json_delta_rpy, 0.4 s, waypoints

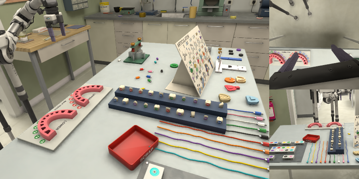R 484 185 279, 0 0 -100, 0 100 0, 110. Base. Camera 1058 -791 531, -13 85 -52, 99 13 -5

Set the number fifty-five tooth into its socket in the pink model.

{"arm": {"position": {"x": 10.7, "y": -5.8, "z": 0.0}, "grip": 0.64}}
